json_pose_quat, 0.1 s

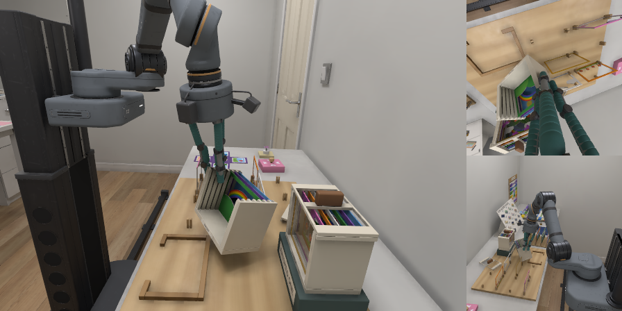R 456 -311 172, 12 14 -98, -45 89 7, 21. Base. Camera 472 -834 398, 3 94 -33, 100 -2 4
{"arm": {"position": [0.456, -0.311, 0.172], "rotation": [0.076, -0.226, 0.969, 0.055], "gripper": 0.021}, "base": [0.000, 0.000, 0.000]}

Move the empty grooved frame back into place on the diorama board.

{"arm": {"position": [0.453, -0.315, 0.172], "rotation": [0.084, -0.214, 0.972, 0.049], "gripper": 0.016}}
